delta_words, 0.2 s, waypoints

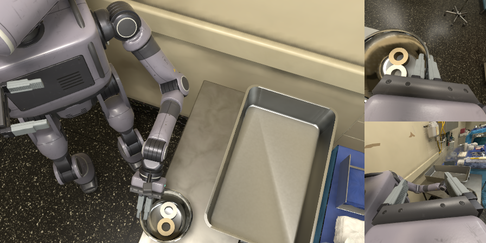R -327 692 373, 96 11 27, 26 6 -96, 94. L -124 1070 197, -19 65 -74, -96 1 26, 11. Camera 1136, 0 90 43, 100 1 0

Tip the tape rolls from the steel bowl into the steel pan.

R right 0 L right 1 up 72 away 1 tipnear 1 close 11
